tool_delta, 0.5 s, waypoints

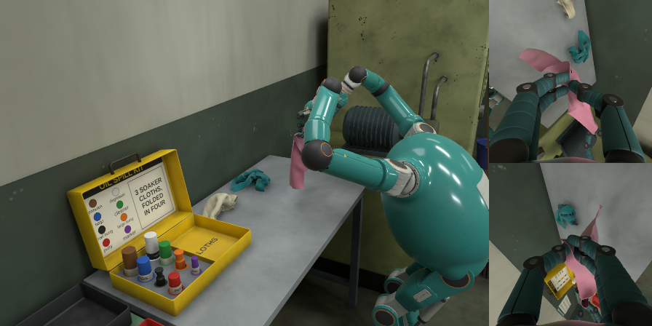R 309 450 1644, -62 77 15, 62 60 -50, 0, tips 0 -4 146, 12 3 147, -12 4 146. L 195 445 1431, -37 79 50, -41 -62 67, 0, tips 0 5 141, 12 -10 145, -12 -10 145. Base. Camera 1643, -2 37 93, 100 6 0

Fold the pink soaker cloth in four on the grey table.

R500500500t500532477i500473483m500476485 L500500500t500478487i500520489m500522489 B500500500
